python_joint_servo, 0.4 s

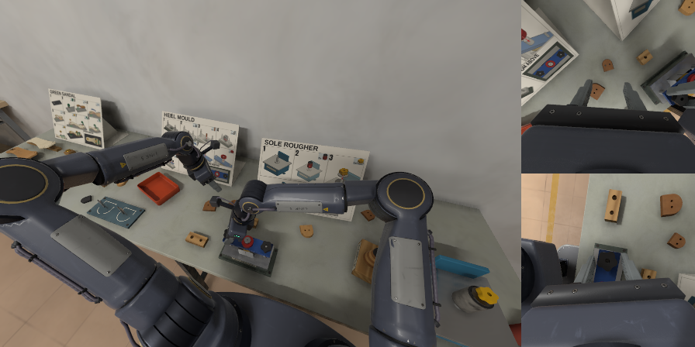R joints -15 67 56 96 121 -53 -10, 308 217 121, -10 38 -92, 97 24 -1, 48. L joints 71 26 67 101 148 -57 -43, 456 336 178, 24 -25 -94, -72 -70 0, 58. Torso joints 515. Base. Camera 50 27 711, 67 21 -71, 30 -95 0
right.servo_j([-0.264, 1.162, 0.980, 1.681, 2.105, -0.931, -0.171])
right.gripper.move(0.048)
left.servo_j([1.245, 0.448, 1.166, 1.761, 2.583, -0.987, -0.748])
left.gripper.move(0.058)
torso.move(0.515)
base.move(0.000, 0.000, 0.000)

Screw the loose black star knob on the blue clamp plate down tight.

right.servo_j([-0.453, 1.170, 0.910, 1.520, 2.149, -1.195, -0.159])
